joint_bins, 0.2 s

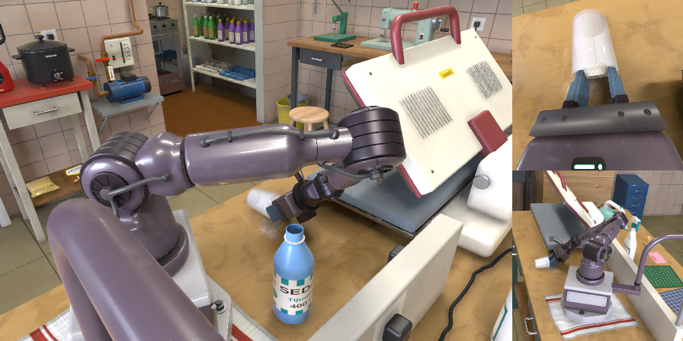R joints 24 80 50 104 -15 28 80, 306 232 28, -31 66 -68, 91 42 0, 32. Camera 26 -431 533, 28 83 -48, 94 -33 -2

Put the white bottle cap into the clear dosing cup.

127 127 128 129 128 127 129 96
